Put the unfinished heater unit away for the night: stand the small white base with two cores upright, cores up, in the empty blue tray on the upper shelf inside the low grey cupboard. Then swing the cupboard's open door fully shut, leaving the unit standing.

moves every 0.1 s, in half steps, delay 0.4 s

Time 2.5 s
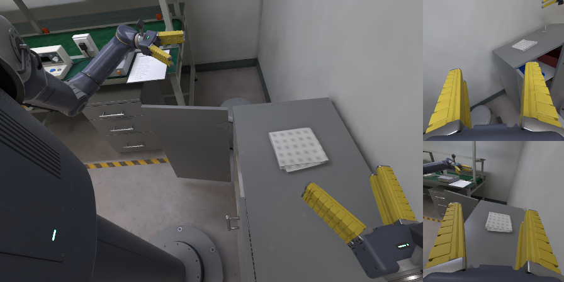C553 R553595294482509598598497519110e517602165 L456604447595511470468519407110e356613392

hold
R491500491 L507494489498502504500
R474500478 L517484469493506509500
R455500460 L529474448491512515500
R440500447 L540466431488516523500
R433500438 L547462420486516527500
R429500436 L550460414486516527500e513474535
R429500438 L552462414487516529500e522472542
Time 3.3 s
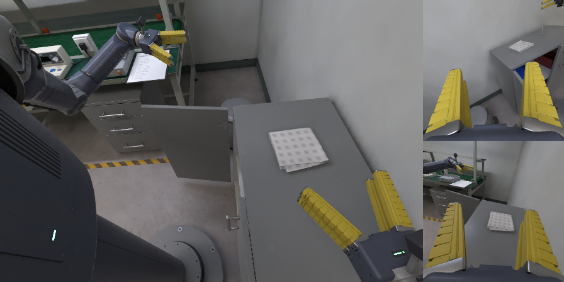C553 R549595291482509598598497519110e515601162 L458602442593515466464514408110e355612393

R435500442 L552464414489514529500e530466549
R448500453 L552466414491514529500e536464551
R465500469 L554470414494512528500
R479500482 L556472414494512528500
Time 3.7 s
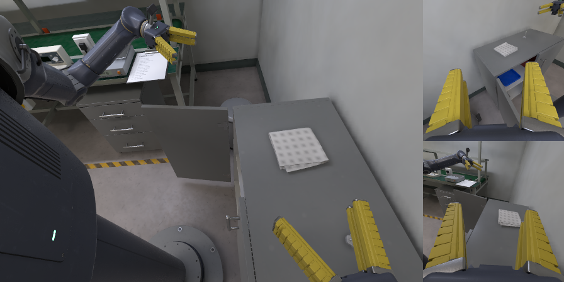C553 R534595277482509598598497518110e504597146 L469594425584529453452496412110e356606399

L556474414496510528500
L558478415498508526500e580468547
L558482413498506526500e593478538
L560486413500506524500e606484531
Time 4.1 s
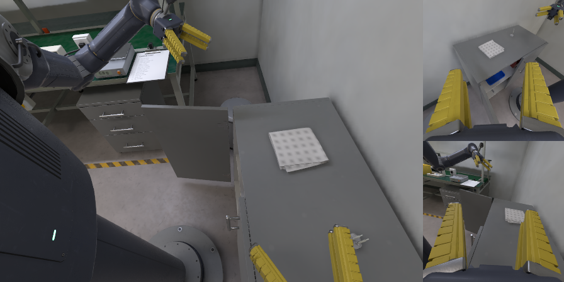C553 R524595268482509598598497518110e494591135 L481587405571543444447480418110e364598410

L562490415502506522500e615490520
L564496415502504522500e622498508
L564502415504502520500e625502499
L566508415504502518500
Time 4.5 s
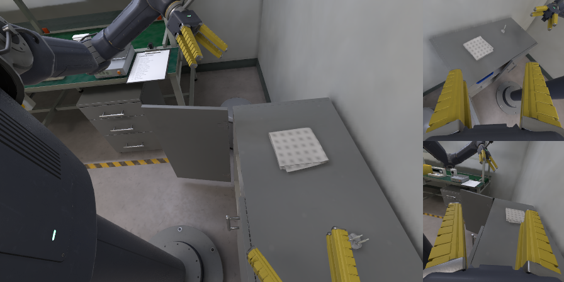C553 R523595268482509598598497519110e493591134 L493582386557556440448467421110e381591421

L566514415505500514500
L565522417505500512500
L563526419505500510500
L565532421507498507500e596516456
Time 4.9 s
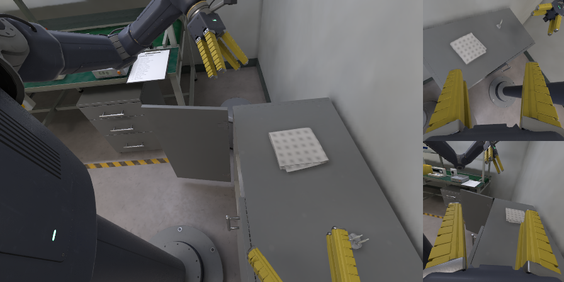C553 R523595268482509598598497519110e493591134 L507582367545566440452461421110e407589424

L563536423508498505500e585520451
L561540423506500501500e575522448
L561540423506500499500e567522446
L559540421506500495500
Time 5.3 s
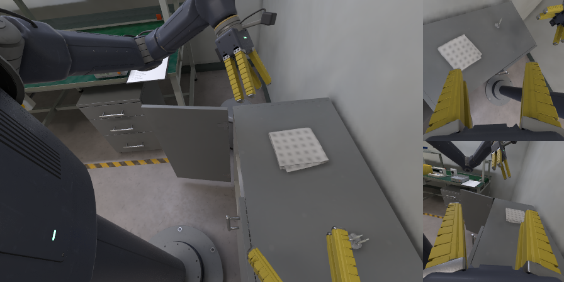C553 R523595268482509598598497519110e493591134 L521588349538573443456460420110e431591418

L559538419507502493500
L557536419507504491500
L555536416507506487500
L556536414509508485500e546524432
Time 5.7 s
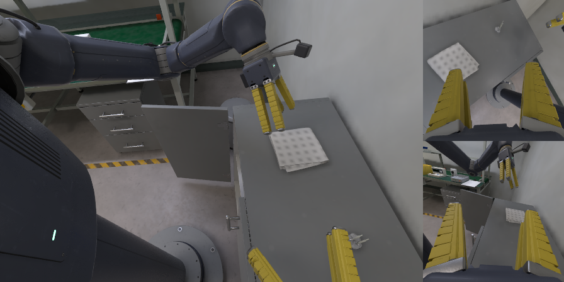C553 R523595268482509598598497519110e493591134 L535596332537576447457464418110e449595407

L555536416510510483500
L555540418510512483500
L557544421512514483500e543502443
L559548423512518483500e544492450
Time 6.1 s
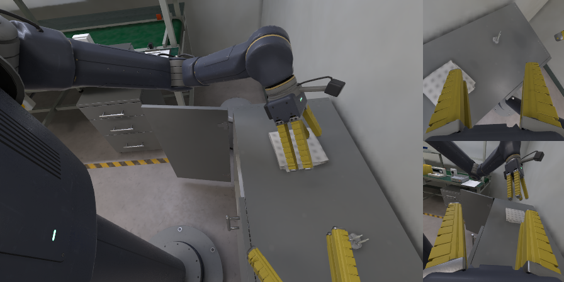C553 R523595268482509598598497519110e493591134 L547604313541576450451472418110e462598394

L560552429511520485500
L557556439511522487500
L555558445511522487500
L546548458509518491500
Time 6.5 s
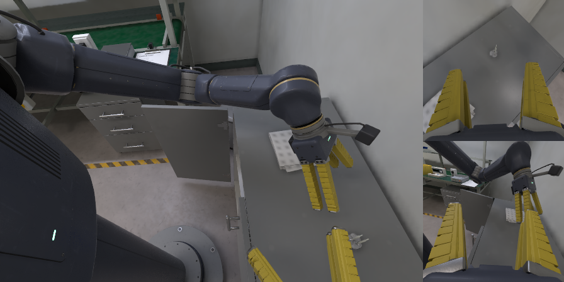C553 R523595268482509598598497519110e493591134 L560613295545575451440485422110e472601379

L530536473505514494500
L519522488502508496500
hold
hold
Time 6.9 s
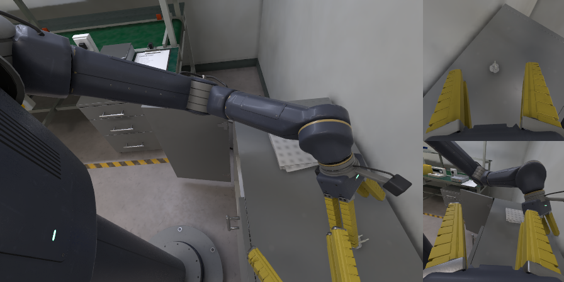C553 R523595268482509598598497519110e493591134 L572626282543575451427497432110e481599367

hold
hold
L507518491500492500460
L512536481500486500460e498514476
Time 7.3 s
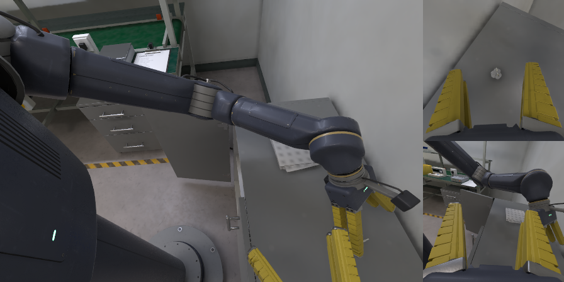C553 R523595268482509598598497519110e493591134 L575629279542576450423500436110e484599361

L512550479500484500460e498512476
L512556483500484500500
L507554489500490500460
L503544492500494500461
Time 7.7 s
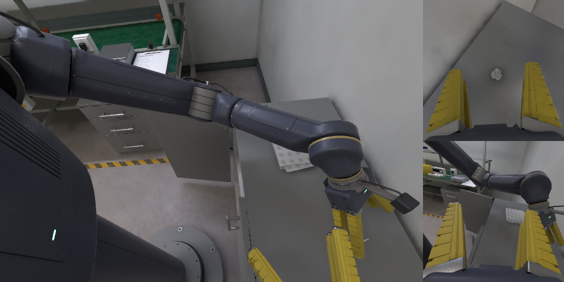C553 R523595268482509598598497519110e493591134 L576632278544576452426500433110e483600360

L502532498
L500522500
L502510502
hold
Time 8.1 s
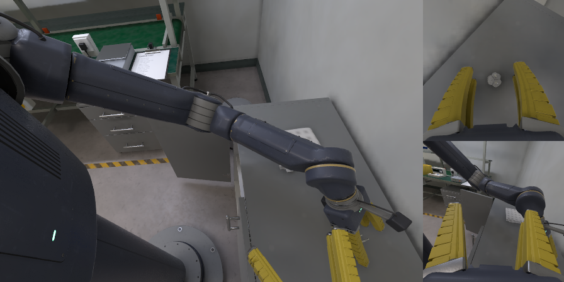C553 R523595268482509598598497519110e493591134 L578643274548576456432500426071e482604354

L500500500
L498500500500500498473
hold
L500500500500500500500
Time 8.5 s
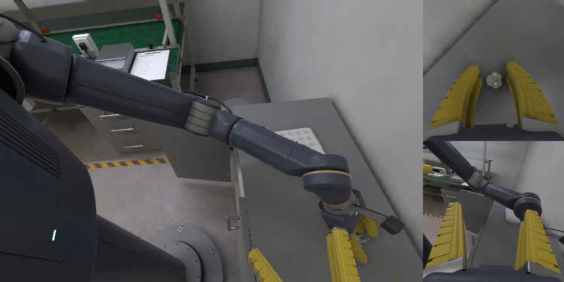C553 R523595268482509598598497519110e493591134 L578647274548576456433500426052e481606352

hold
hold
L500490500
L500478500e513480513
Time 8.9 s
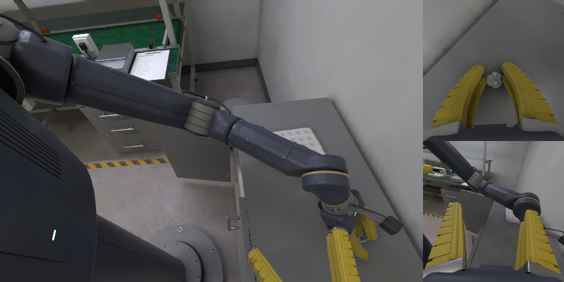C553 R523595268482509598598497519110e493591134 L578647274549575456433500426032e481606353

L502468500e520468522
L500464500
L500474500
hold
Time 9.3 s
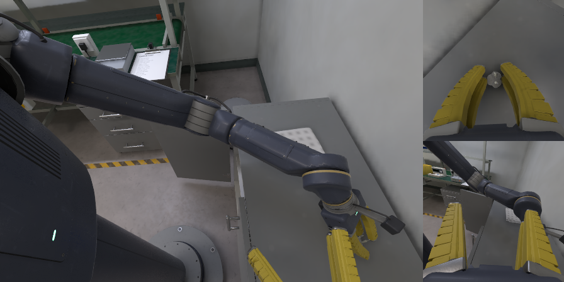C553 R523595268482509598598497519110e493591134 L578646274549575456433500426029e481606353

hold
hold
L479502508500502500500
L456504520500504500500
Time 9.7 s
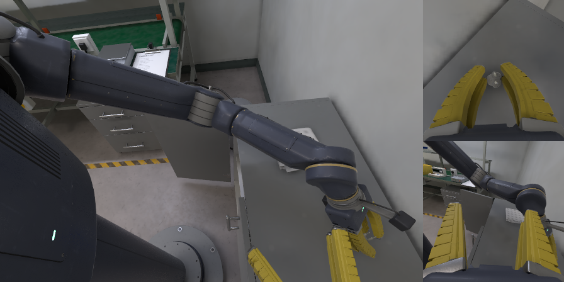C553 R523595268482509598598497519110e493591134 L578640274549575456433500426029e484601356

L433508534498508500500
L418508541498510500500
L408506546498510500500
L403506550498510500500
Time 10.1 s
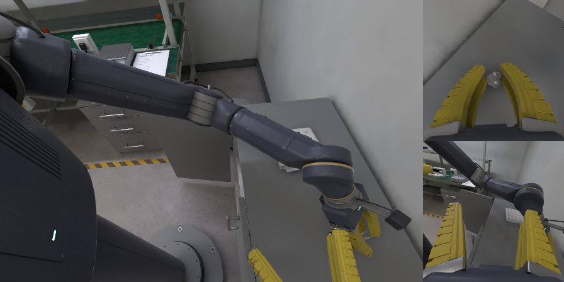C553 R523595268482508598598497519110e493591134 L575640276549575456433500426029e483601358

L403504550498510500500
L403502550500510502500
L403500552500508502500
L403498554500508502500
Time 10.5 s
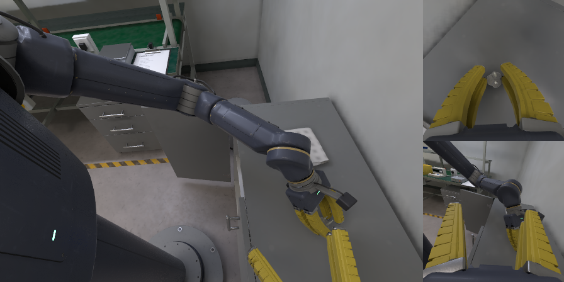C553 R523595268482509598598497519110e493591134 L557641285547574452428500430029e472606373

L403496554500506502500
L405496554500506502500
L407500558502504502500
L408504560
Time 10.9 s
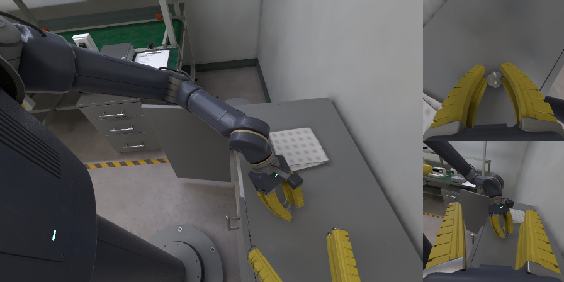C553 R523595268482509598598497519110e493591134 L536641296544574449424500435029e456607390

L412516561502500504500
L420532561502498504500
L433554558502496502500
L447574552
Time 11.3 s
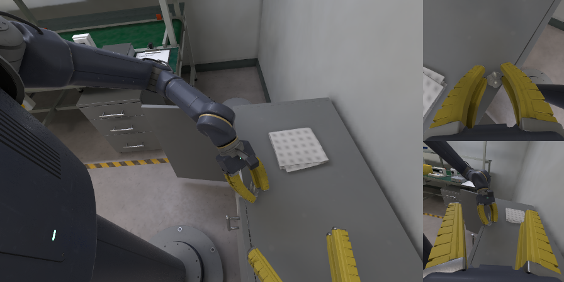C553 R523595268482509598598497519110e493591134 L515641309542575449422500437029e438605404

L464590543500496500500
L477600538500496500500
L487602533500494498500
L497604530498492498500e477522482
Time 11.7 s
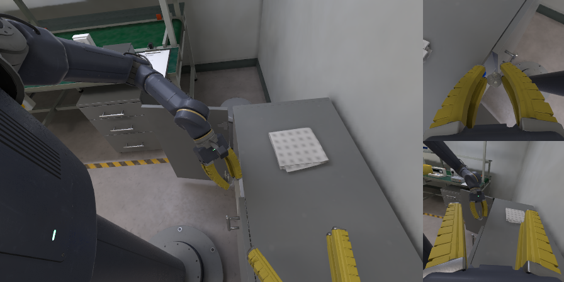C553 R523595268482509598598497519110e493591134 L498650322541576450423500436029e417602414

L510604527498492498500
L520602526500490498500
L530598525500486500500
L540596524500484500500
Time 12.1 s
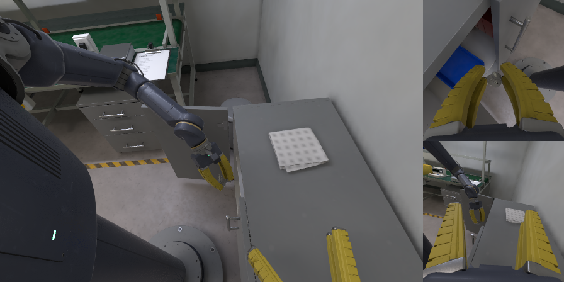C553 R523595268482509598598497519110e493591134 L494672330544576451426500433029e404605413

L556590525500480498500
L566582524502476498500
L576572523502474500500
L586562522502470500500
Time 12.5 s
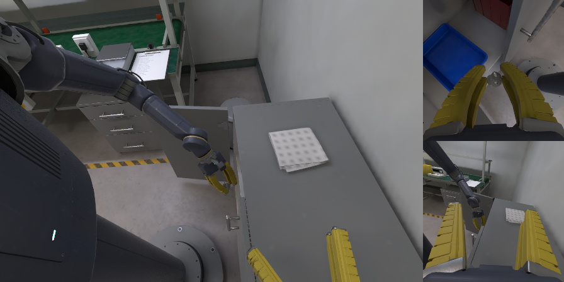C553 R523595268482509598598497519110e493591134 L499694335548575454432499427029e404612406

L587550520502470500500
L579540515502474502500e548532434
L561526511502480502500e541522449
L542514508502486500500e525516462
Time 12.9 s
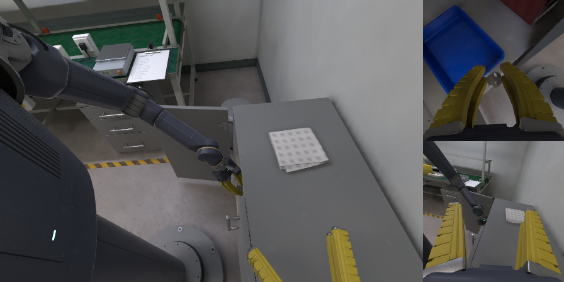C553 R523595268482509598598497519110e493591134 L514712341556574463445499416029e412622394

L520506504e510510479
L508502501500496500500e503504492
hold
hold
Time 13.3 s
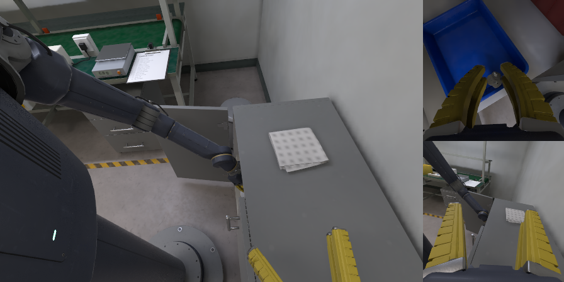C553 R523595268482509598598497519110e493591134 L529720344561575473460499408029e423629381

L521502508500492500500
L543506518502484500500
L554510521502480500500
L557516519502480500500
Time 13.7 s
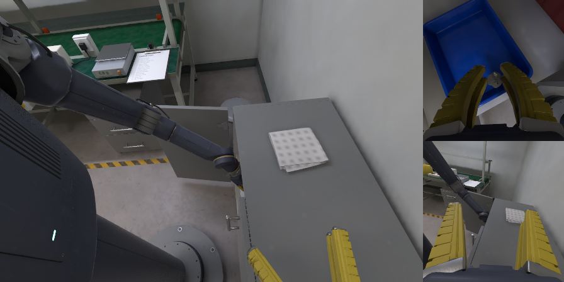C553 R523595268482509598598497519110e493591134 L531721344561575475463500407029e424630378

L553520515502480500500
L543524510502482502500
L534526505502486502500
L526526500502490500500
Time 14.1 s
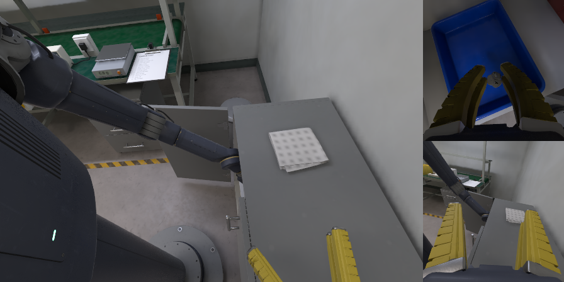C553 R523595268482509598598497519110e493591134 L540722347564575482473500404029e429632372

L516526497500494500500
L510522499500496500500
L506516499
L502510498
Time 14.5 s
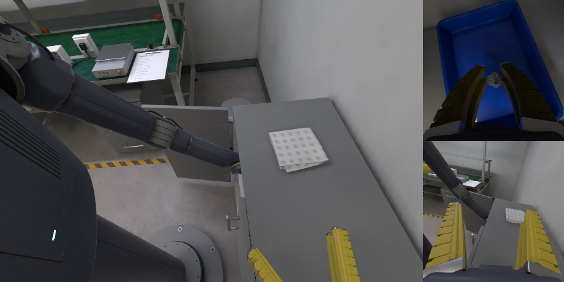C553 R523595268482509598598497519110e493591134 L549728349565576490485500401029e440632361

L502506500
hold
hold
hold
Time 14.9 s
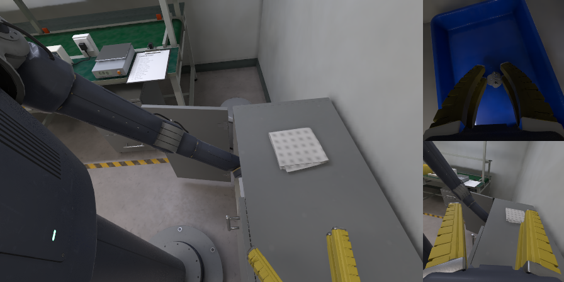C553 R523595268482509598598497519110e493591134 L551732349565575492487500401029e447631356

L498500502500500500513
hold
L500500500
hold
hold
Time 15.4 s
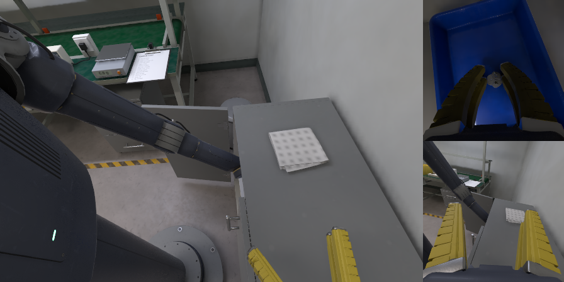C553 R523595268482509598598497519110e493591134 L551732349565575492487500401029e449630355

hold
L494492499
L482476502500504500500
L461462507500510500500
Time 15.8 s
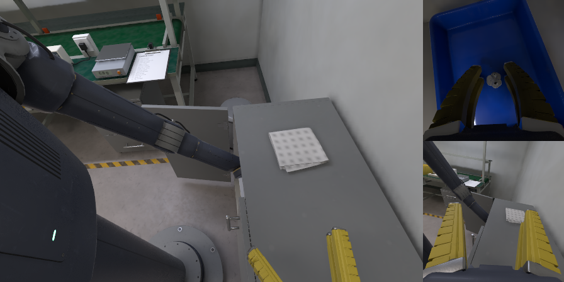C553 R523595268482509598598497519110e493591134 L551732349565575492487500401043e448630355

L439452507500518500500
L419448503500526500500
L408450500498532498500e416472613
L402452502498534500500
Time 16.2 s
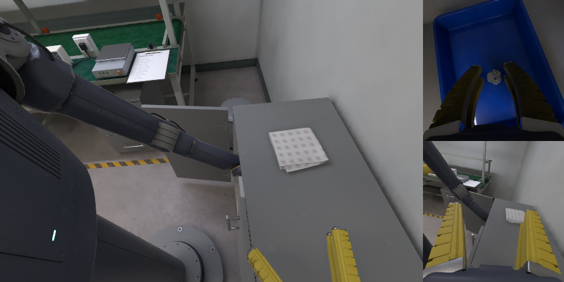C553 R523595268482508598598497519110e493591134 L548729349565576490485500401043e443632358

L397452503498534500500
L397452503496534500500
L399450509496534500500
L402446516498530502500
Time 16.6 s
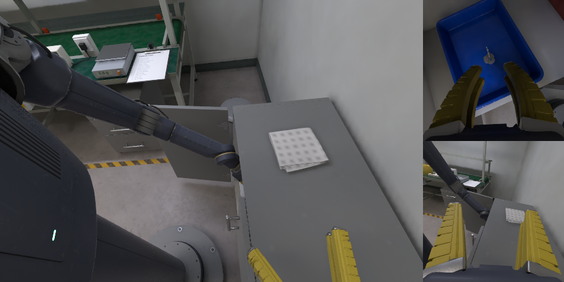C553 R523595268482508598598497519110e493591134 L531718350562575479466501406043e423631377

L406440518498526500500
L412436522496524500500e463414583
L417432531496520500500e465408579
L424428538496516500470
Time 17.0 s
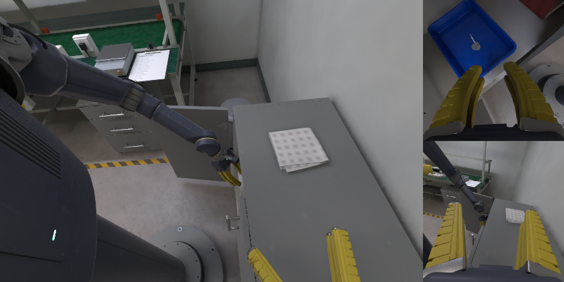C553 R523595268482509598598497519110e493591134 L509706352555575465445501417043e409619399

L428426540496512500500
L434424544498508500500
L440422547498506500500
L445420551
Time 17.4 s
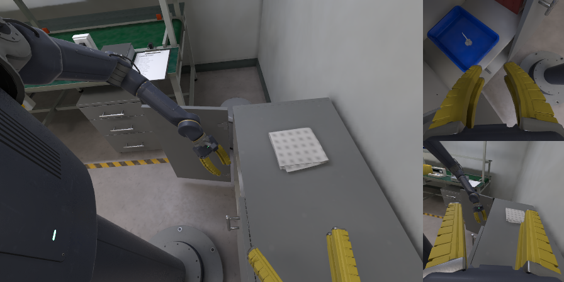C553 R523595268482509598598497519110e493591134 L490692358550575456433501426043e399601416

L447420556496500500500
L451418558
L455420560498498498500
L454422562
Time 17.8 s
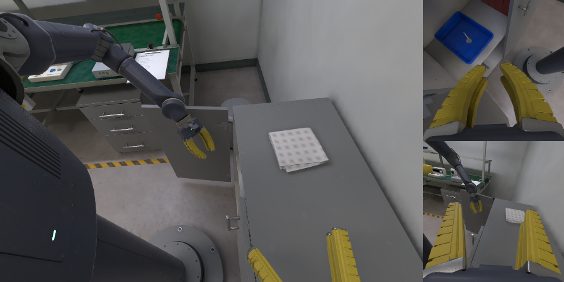C553 R523595268482509598598497519110e493591134 L476675369548574453429501430021e388582427

L452426566500498502500
L451434574
L451446582502502502500
L450464590504504504500
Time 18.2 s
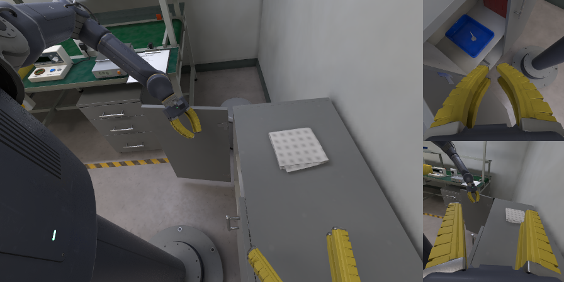C553 R523595268482509598598497519110e493591134 L465658381549573453430501429014e375562432

L456484597504506504500
L461498603504506504500
L465508603504506502500
L469522600
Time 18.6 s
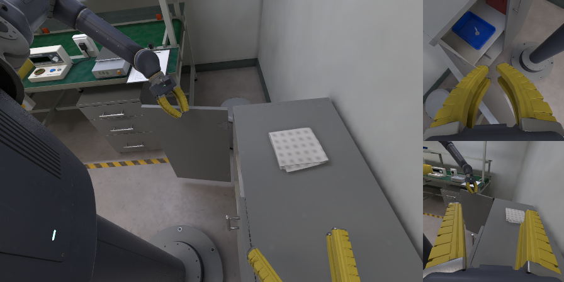C553 R523595268482509598598497519110e493591134 L454644398547575454429500429014e363544432

L472544590500504500500
L476562564
L484572527
L490566501502502502500
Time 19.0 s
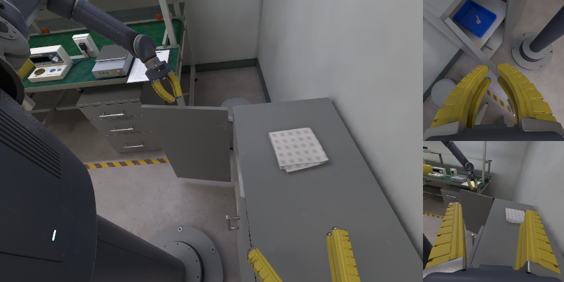C553 R523595268482509598598497519110e493591134 L445644421543577453427500432014e360538431

L495548492
L497528492502500500500
L499512494
hold
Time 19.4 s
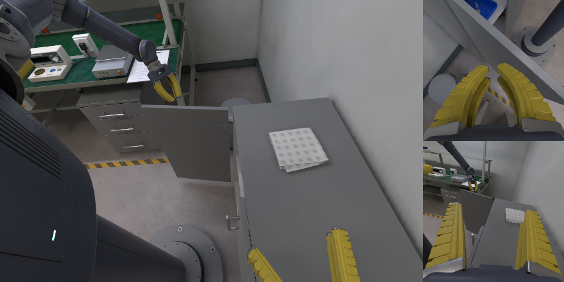C553 R523595268482509598598497519110e493591134 L441657432543577452425500433014e364547432

hold
hold
L501500488
L500500476500502500500
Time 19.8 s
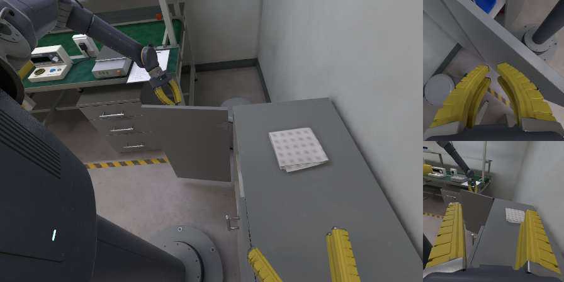C553 R523595268482509598598497519110e493591134 L440662430542577452425500434014e366551432

L495500461500504500500
L488502453500506500500
L487500445498510500500
L489500445498514500500
L492500449500514500500
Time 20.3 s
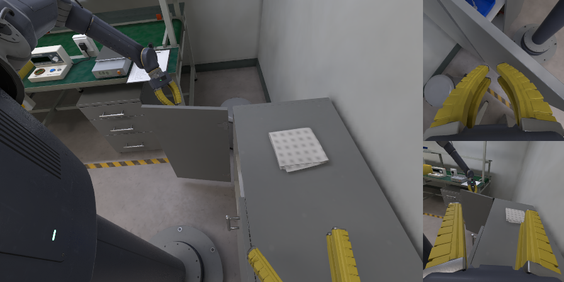C553 R523595268482509598598497519110e493591134 L440662427542577452425500434014e366551432

L494500451500512500500
L498500454500510500500
L500500458498508500500
L499500462498508500500
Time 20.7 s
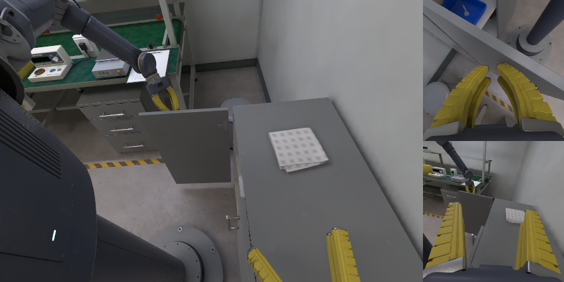C553 R523595268482509598598497519110e493591134 L438663416539577449420500440014e364549432

L501500468500508500500
L503500470500506500500
L502500474498504500500
L501500486
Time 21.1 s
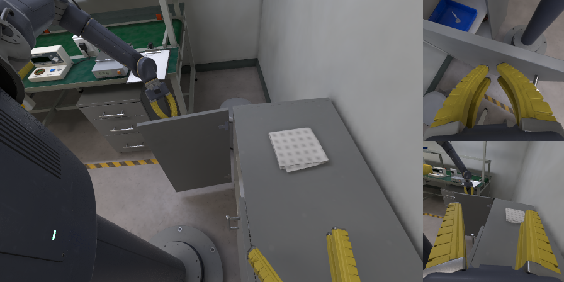C553 R523595268482509598598497519110e493591134 L437663406535577446416500446014e364549432

L500500496
hold
hold
hold
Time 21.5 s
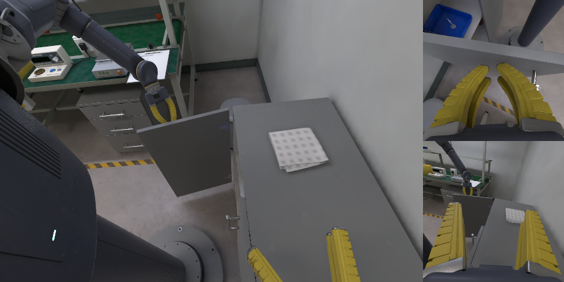C553 R523595268482509598598497519110e493591134 L437663400532577444413500450014e364550432

L503500486500502500500
L504500472500504500500
L507500462500506500500
L510500453500508500500e514508503
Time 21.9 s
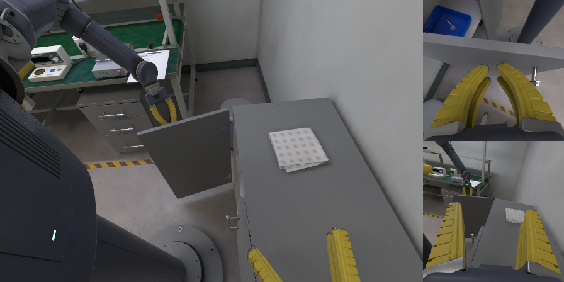C553 R523595268482509598598497519110e493591134 L437663399532576444413500450014e364550432

L515500445500508500500
L521500440500508500500
L524500432500510500500
L530500426498510500500
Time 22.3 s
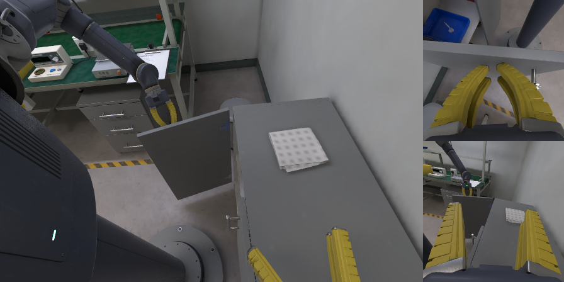C553 R523595268482509598598497519110e493591134 L438663394531576443412500453014e365551432

L539500425498508500500
L542500429500506500500
L544500436500504500500
L547500442
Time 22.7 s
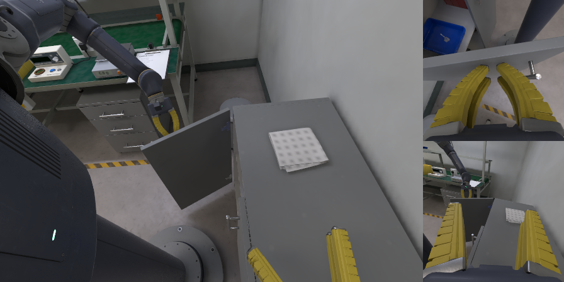C553 R523595268482509598598497519110e493591134 L443663381527577442409500459014e369555432

L549500448
L550500454
L550500458
L550500460500498500500
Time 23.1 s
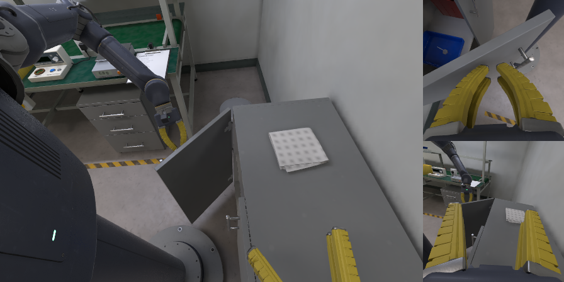C553 R523595268482509598598497519110e493591134 L452663365524576440407500463014e377564432

L549500466500496500500e547528494
L549500470502496500500
L548500476502496500500
L546500478500494500500
